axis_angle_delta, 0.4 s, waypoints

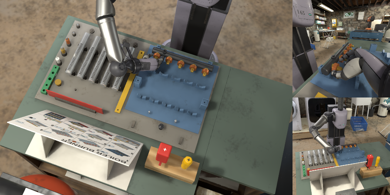R 354 -107 57, -79 11 -61, 0 98 17, 23, tips 13 15 104, 12 64 106, 5 36 62, -9 34 56. Base. Camera 1071 61 1344, -37 -11 -92, -33 94 3

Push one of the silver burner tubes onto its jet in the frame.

position: 1.5 -0.1 2.5; gripper: 2.3; thumb: 0.0 0.0 0.0; middle: 0.0 0.0 -0.1; ring: 0.0 0.0 -0.1
